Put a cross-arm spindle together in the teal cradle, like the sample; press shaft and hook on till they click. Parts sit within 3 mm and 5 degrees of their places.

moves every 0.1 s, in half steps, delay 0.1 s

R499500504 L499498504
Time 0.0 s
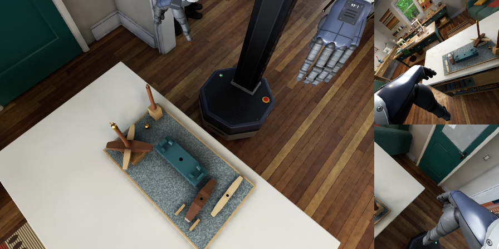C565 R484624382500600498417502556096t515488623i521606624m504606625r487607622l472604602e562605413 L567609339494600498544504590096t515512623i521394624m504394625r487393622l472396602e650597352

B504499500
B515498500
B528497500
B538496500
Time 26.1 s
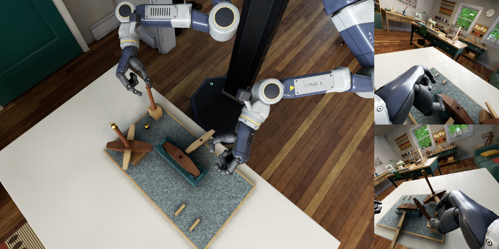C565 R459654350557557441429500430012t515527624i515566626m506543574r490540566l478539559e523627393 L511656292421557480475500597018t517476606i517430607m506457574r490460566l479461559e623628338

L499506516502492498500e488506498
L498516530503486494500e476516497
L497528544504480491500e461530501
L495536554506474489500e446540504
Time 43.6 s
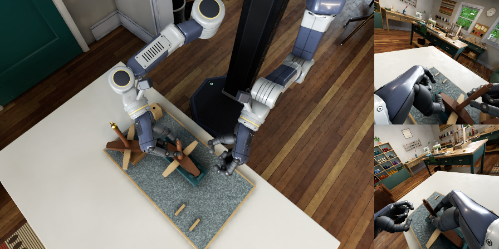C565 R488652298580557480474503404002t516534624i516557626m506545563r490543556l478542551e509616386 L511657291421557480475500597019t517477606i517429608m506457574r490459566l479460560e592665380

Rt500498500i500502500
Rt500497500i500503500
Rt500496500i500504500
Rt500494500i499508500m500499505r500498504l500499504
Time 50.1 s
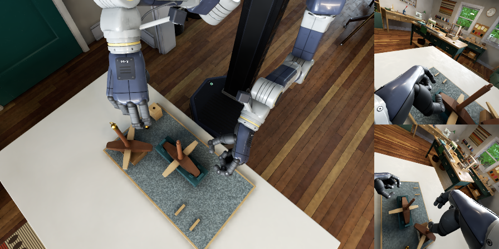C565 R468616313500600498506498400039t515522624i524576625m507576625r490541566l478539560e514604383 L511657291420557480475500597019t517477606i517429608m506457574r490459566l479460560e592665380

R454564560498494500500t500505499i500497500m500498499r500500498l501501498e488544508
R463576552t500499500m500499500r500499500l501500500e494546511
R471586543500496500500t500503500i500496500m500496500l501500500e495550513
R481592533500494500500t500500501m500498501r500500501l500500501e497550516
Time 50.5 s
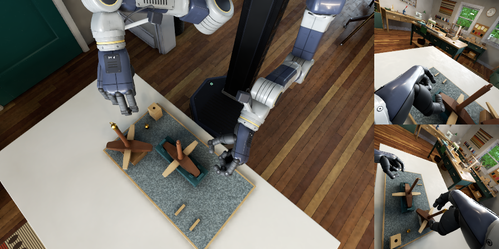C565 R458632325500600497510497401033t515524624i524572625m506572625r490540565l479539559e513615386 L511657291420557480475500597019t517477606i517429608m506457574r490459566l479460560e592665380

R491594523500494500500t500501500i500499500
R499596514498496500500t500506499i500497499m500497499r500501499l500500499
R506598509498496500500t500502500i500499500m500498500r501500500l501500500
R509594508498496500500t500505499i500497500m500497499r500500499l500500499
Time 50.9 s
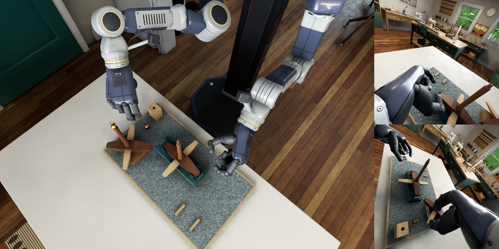C565 R456653329501600496514496401027t515527624i524569625m506569625r490541566l479539559e514627391 L511657291421557480475500597019t517477606i517429608m506457574r490459566l479460560e592665380

R509586506498496500500t500499500i500501500m499500500r500500501l500500501e508534522
R507566505500496500500t500497500i500499500m499500500
R506542503m500500501
R502520502
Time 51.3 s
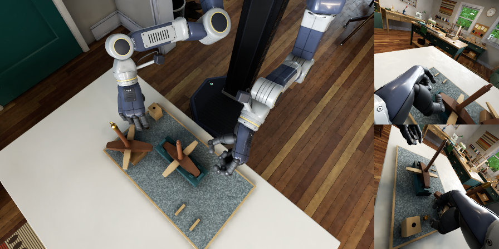C565 R458671330501600496517496402027t515527624i524568625m506568625r490541566l478539560e515633395 L511657291421557480475500597019t517477606i517429608m506457574r490459566l479460560e592665380

hold
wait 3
R502498502
hold
R502498502
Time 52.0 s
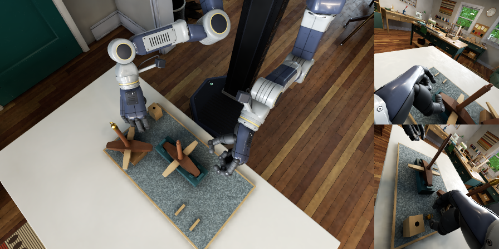C565 R458672330501600496517496402028t515525624i524568625m506568626r490541566l478539560e515634395 L511657291421557480475500597019t517477606i517429608m506457574r490459566l479460560e592665380

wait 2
R500518502498500500500
R500536502t500503500i500497500m500495499
R500540502t500504500i500496500m500494499
R501534504i500496500
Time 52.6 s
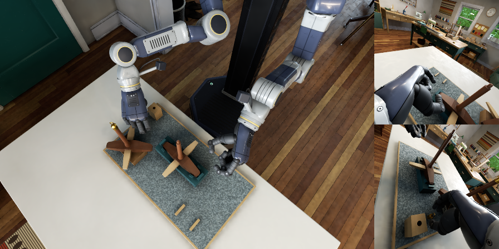C565 R458677330501600495517495402025t515526624i524566625m506566625r490541566l478539560e515636397 L511657291421557480475500597019t517477606i517429608m506457574r490459566l479460560e592665380

R502518502t500504500i500496500m500495500
R502504502i500496500m500496500
Rt500503500i500496500m500496500
Rt500503500i500496500m500495500
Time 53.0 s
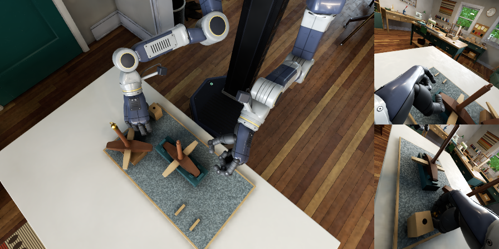C565 R458681330501600495517495402015t515531624i524561625m506560625r490541566l478539560e515637398 L511657291421557480475500597019t517477606i517429608m506457574r490459566l479460560e592665380

Rt500503500i500496500
Rt500504500i500495500m500496500
Rt500499500i500495500m500501500
Ri500495500m500501500
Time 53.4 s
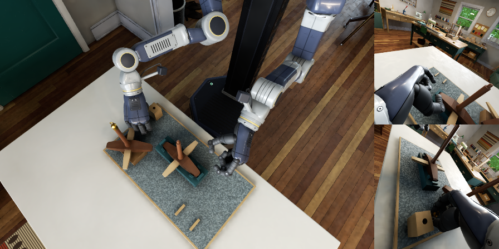C565 R458681330501600495517495402009t516533624i524556625m506556626r490541566l478539560e515637398 L511657291421557480475500597019t517477606i517429608m506457574r490459566l479460560e592665380

Ri500495500
Rt500505499i500499499m500497499r500500499
Rt500508498i499499498m500496498r500500497l501500498
Rt500507499i499500499m500496499l501500497
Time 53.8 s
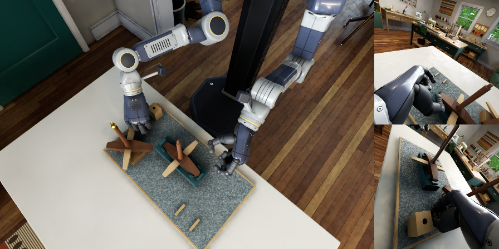C565 R458681330501600495517495402007t515532624i524553625m506557625r490541566l478539560e515637398 L511657291421557480475500597019t517477606i517429608m506457574r490459566l479460560e592665380

R500496502t500506499i499498499r500500497
R502478500t500506498i499497499m499496498r500500497l501500497
R507454495t500507498i499496499m499495498r500500497e505480485
R520434483500494500500r500500497l500500498e509468477
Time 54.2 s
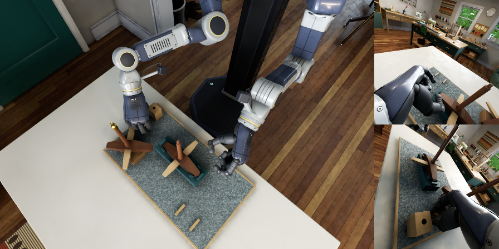C565 R459678330501600495517495402006t516534624i523554625m506556625r490540562l479539556e515635396 L511657291421557480475500597019t517477606i517429608m506457574r490459566l479460560e592665380

R530422471500490500500r500500497l500500498e505462474
R535416466500490500500e503458476
R538416463500490500500r500501497l500501498e503456476
R540416463500490500500e501454476
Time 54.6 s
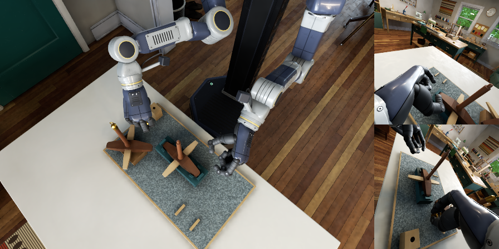C565 R465660323501600495523495403006t515534624i523553625m506556625r490540559l479539554e517626391 L511657291420557480475500597019t517477606i517429608m506457574r490459566l479460560e592665380

R540416463500488500500e499450475
R541418459498488500500r500501499l500501499e496446477
R545422456498490498500
R548426454500490498500
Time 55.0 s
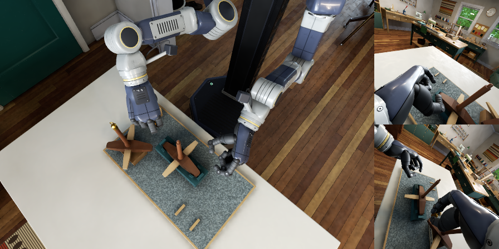C565 R475642313502600495532494405006t515534624i523553625m506556625r490542557l478540552e517615386 L511657291420557480475500597019t517477606i517429608m506457574r490459566l479460560e592665380

R548430452500490500500t499507498r499501499l500501499
R548436452498490500500
R545446456498490500500
R532472470t500508498m500495498
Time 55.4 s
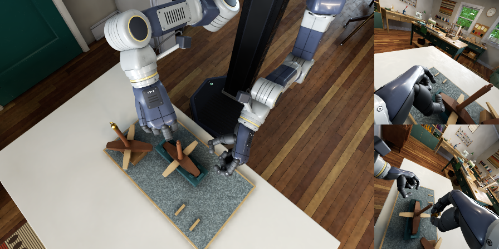C565 R486628302502600495539495408006t515534624i523553625m506556625r490542556l478542551e515604383 L511657291421557480475500597019t517477606i517429608m506457574r490459566l479460560e592665380

R520498483498496500500t500509498
R509506496t500508498i500498499
Rt500507498
hold
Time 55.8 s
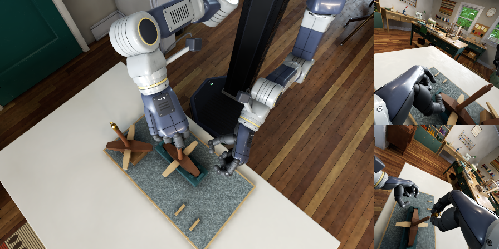C565 R489627298503600495542495409005t515534624i523553625m506556626r490542556l478542551e514603383 L511657291421557480475499597019t517477606i517429608m506457574r490459566l479460560e592665380

hold
hold
R500510500500500502500
R498520500501500506500
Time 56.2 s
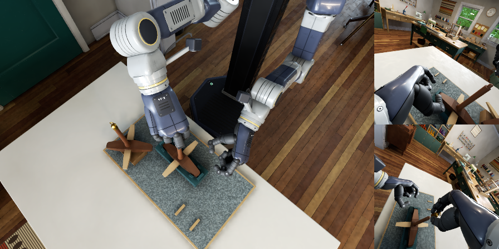C565 R489628298502600495542494409005t515534624i524553625m506556626r490542556l478542551e514603383 L511657291420557480475500597019t517477606i517429608m506457574r490459566l479460560e592665380

R498522502
R500518502
R500514502
R499512504
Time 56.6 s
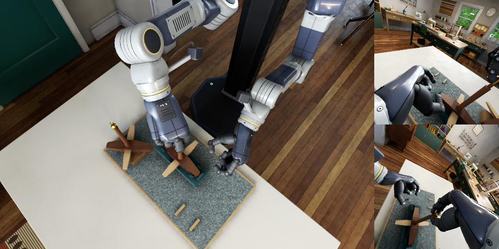C565 R489632297500600495542496409005t515534624i524553625m506556626r490542556l478542551e514606383 L511657291421557480475499597019t517477606i517429608m506457574r490459566l479460560e592665380

Re504498501
R501506504t499508498m500494497
Rt500509498i499496499m500494497
Rt500510497
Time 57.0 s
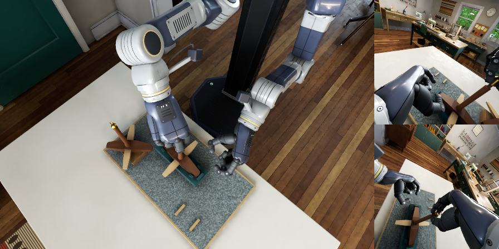C565 R489632298500600495542496409005t514535624i524553625m506555625r490542556l478542551e515605383 L511657291421557480475500597019t517477606i517429608m506457574r490459566l479460560e592665380

R499502504t501510497
R499494504
R501488504r500501499
R501492504t500508497
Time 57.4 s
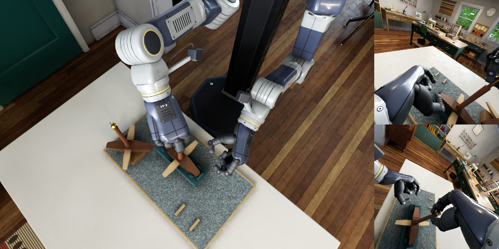C565 R489632298500600495542496409004t515535624i524553625m506555625r490543556l478542551e515605383 L511657291421557480475499597019t517477606i517429608m506457574r490459566l479460560e592665380

R503500505t500506498i499498499m500495498
R501508504
R499510504
hold
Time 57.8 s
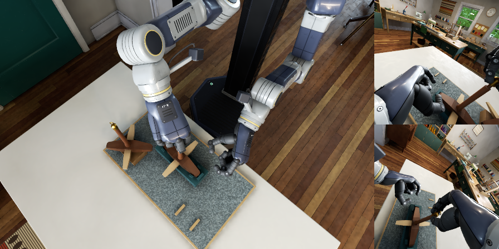C565 R490633298500600495542496409005t515534624i523554625m506555625r490543556l478542551e516606384 L511657291420557480475500597019t517477606i517429608m506457574r490459566l479460560e592665380

hold
hold
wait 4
R499504506t501510497i499496498m499493496
R499510506t501511497
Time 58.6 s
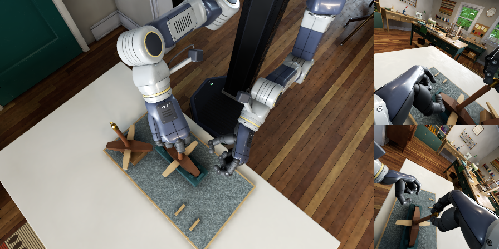C565 R489633298500600495542496409005t515534624i523554625m506555625r490543556l478542551e516606384 L511657291421557480475500597019t517477606i517429608m506457574r490459566l479460560e592665380

hold
Rt501508498i500497499m500495498
Rt500502500i500499500m500499500
Rt500499500i500501500m500501500
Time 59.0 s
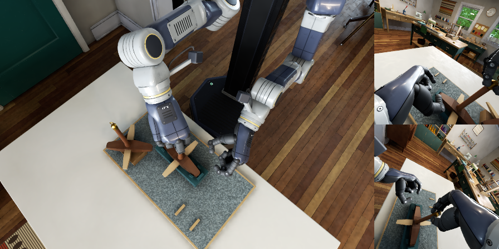C565 R489635298500600495542496409005t515535624i524554625m506555625r490543556l478542551e516607384 L511657291421557480475499597019t517477606i517429608m506457574r490459566l479460560e592665380

Rt500498500i499502500m500502500
Rt500497500i500503500m500503500
hold
Ri500502500m500502500
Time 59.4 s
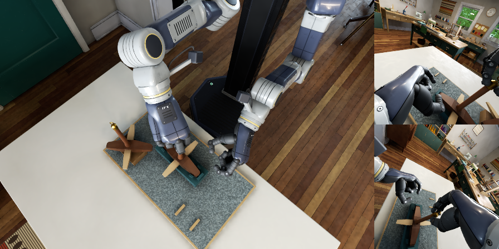C565 R489635298500600495542496409010t515532624i523556625m506558625r490543556l478542551e516607384 L511657291420557480475500597019t517477606i517429608m506457574r490459566l479460560e592665380

Rt500501500i500504500m500503500r500499502l500499501
Rt500501500i500504500r500498506l500500503
R497486504496500497500r500499504l500499504
R493476505493500493500t500505500i500497500m501496500r500498508l501498507
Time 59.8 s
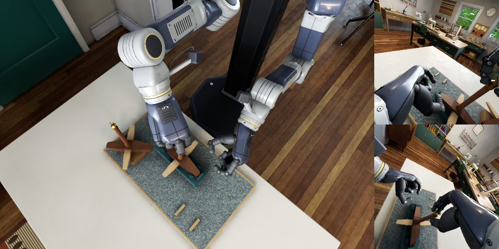C565 R489634298500600495542496409014t515532624i523560625m506561625r490542559l478541553e516606384 L511657291421557480475500597019t517477606i517429608m506457574r490459566l479460560e592665380

R495482505t500505500l501498506
R497494504498500498500t500505500m500495500
Rt500505500i500496500m500495500r500500502
Rt500501500i500496500m500495500
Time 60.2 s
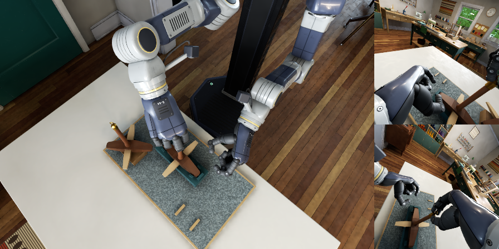C565 R489631298504600493541492409005t515536625i523557625m506556625r490540566l478539559e515606384 L511657291421557480475500597019t517477606i517429608m506457574r490459566l479460560e592665380

Ri500501500m500495500
Rt501507497i499499499m500498498r500500499
Rt501510497i499499499r500500497l500500498
Rt501510497i500496499m500498498l501500497
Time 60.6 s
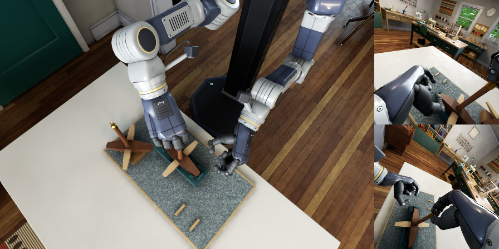C565 R489631298503600492541492409002t515538624i523556625m507553625r490540566l478539560e515606384 L511657291420557480475500597019t517477606i517429608m506457574r490459566l479460560e592665380

R501506504t500507498i500496499r500500497
R502516502m499496499r500500497l501501497
R502522502i499495498m499498499
R499528504r500501498
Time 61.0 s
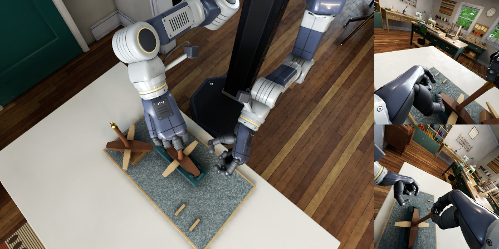C565 R489632298503600491541491409000t515540623i524556625m506552624r490540562l479540556e515606384 L511657292420557480475500597019t517477606i517429608m506457574r490459566l479460560e592665380

R502530502t501505499
Ri499497500r500501500
Rt501505499i499497499
hold
R502524502
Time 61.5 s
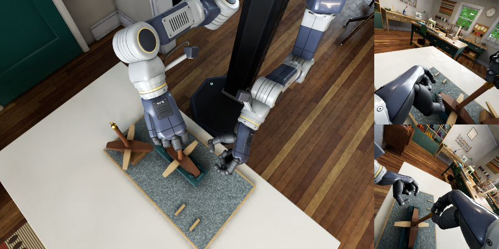C565 R488632298504600491541490409000t514540624i524556625m506552624r490541561l479540555e515607384 L511657292420557480475500597019t517477606i517429608m506457574r490459566l479460560e592665380

R502514502
R502502500t501504499
R502500500t500501500i500499500m500499500
R504502503500500500500t500499500i500501500m500501500
Rt500498500i500502500m500503500 L501498504
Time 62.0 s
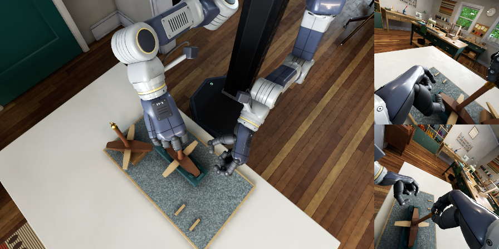C565 R488632298504600492541492409000t514540624i524557625m506552624r490541561l479540555e515606384 L511657291421557480475499597019t517477606i517429608m506457574r490459566l479460560e592665380

Rt500496500i500504500m500505500
Rt500496500i500505500m500505500
Rt500496500i500503500
Rt501496500i500501500
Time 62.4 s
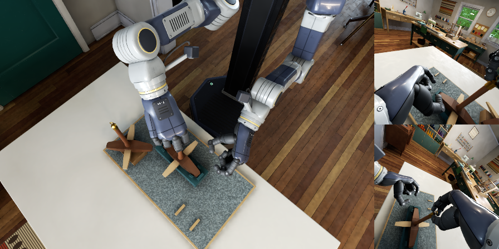C565 R489632298503600492541491409007t514537623i524561625m506556624r490541561l479540555e515606384 L511657291421557480475500597019t517477606i517429608m506457574r490459566l479460560e592665380

Ri500499500
R499506504504500501500
R500512502506500503500t501502501i500497501m501499502r500499505l500499505
R500508502504500503500i500496501m501498502
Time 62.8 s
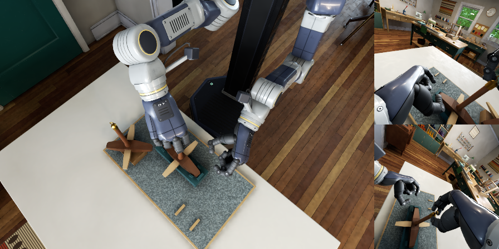C565 R489633298503600494541494409010t515533624i524561625m506557624r490541561l479540555e515607384 L511657291421557480475500597019t517477606i517429608m506457574r490459566l479460560e592665380

Rt500503501i500495500m500497501
Rt500499500i500493499m500495500l500500501
Rt500503499i499497499m500498499
Rt501508497i499496498m500498498r500500499l500500499
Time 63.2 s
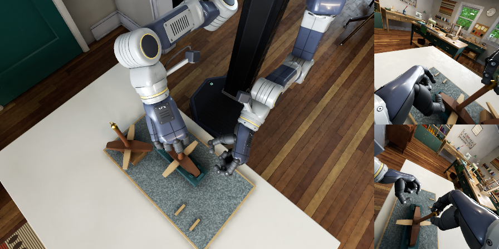C565 R489634298502600495541495409007t515533625i525556626m506554626r490540566l479539560e514607384 L511657291420557480475500597019t517477606i517429608m506457574r490459566l479460560e592665380

Rt501514496i498496498m500497498r500500497l500500497
Rt502514496i499495498l501500497
Ri498494498m500496498r500500497
R499492504t501511497m499495498r500500497l501501497
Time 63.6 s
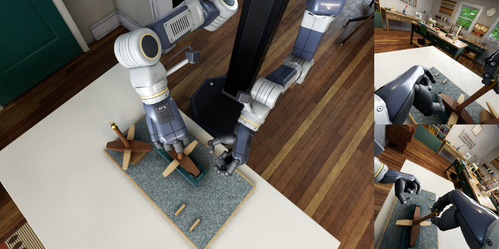C565 R489634298502600495541495409005t515536624i524557626m507555625r490540563l479539557e514607384 L511657291421557480475499597019t517477606i517429608m506457574r490459566l479460560e592665380

R501488504i498493498
R499490504r500500497
Rr500500497l500500498
hold
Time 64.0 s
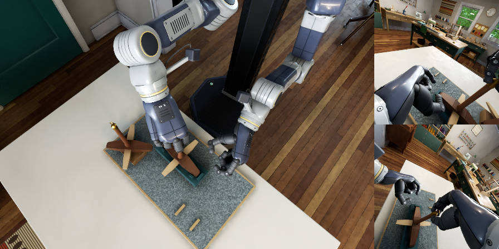C565 R489633298502600495541495409004t515536624i524557626m506554625r490540560l479540555e514606383 L511657291420557480475500597019t517477606i517429608m506457574r490459566l479460560e592665380

hold
R502502502r500501498l500501498
R501508504
hold
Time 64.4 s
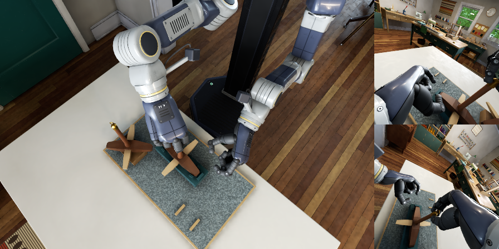C565 R489634298502600495541495409004t515536624i524557626m506554625r490540558l479541552e514607384 L511657291421557480475500597019t517477606i517429608m506457574r490459566l479460560e592665380

Rt501508497i499495498m500497498
R500498502t500503499i500498499m500499499
Rt500499500i500501500m500501500r500500501l500500501
R499498504t500498500i500502500m500502500
Rt500497500i499504500m500503500
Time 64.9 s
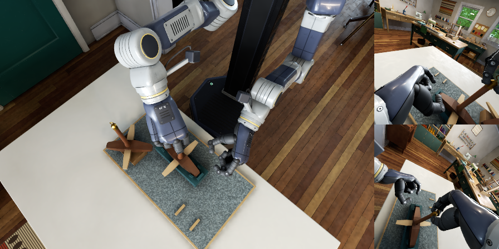C565 R489634298502600495541495409007t514535624i524558626m506555625r491541557l478541552e514607384 L511657291421557480475500597019t517477606i517429608m506457574r490459566l479460560e592665380

Rt500496500i500504500m500504500
Rt500491500i500508500m500510500r500500503l500500502
Rt501492500r500500504
Rt501496500i500504500r500499503l501498504
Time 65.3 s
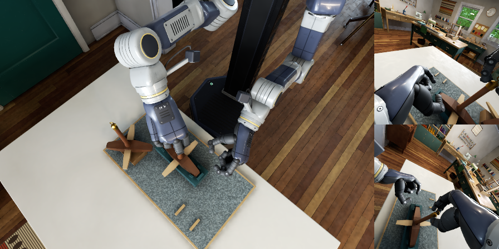C565 R489634298502600495541495409020t514528624i524564626m506562625r491541559l478541553e514607384 L511657291420557480475500597019t517477606i517429608m506457574r490459566l479460560e592665380

Rt501500500r499500502
R499494504t500502500r499500502l500500503
R499474504r500500502l500500503
R499448504498500500500r500500502l500500502
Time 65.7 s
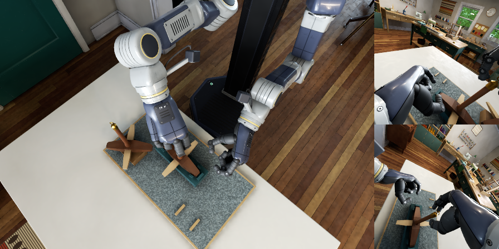C565 R489633298502600496541495409025t515527624i524567626m506566625r490540563l479540557e514606383 L511657291421557480475499597019t517477606i517429608m506457574r490459566l479460560e592665380

R502424509492500500500r500500502e505466495
R504408513484500501500r500500502l500500501e519466498
R507398516473500501500r500500502e530474502
R508394520467502502500
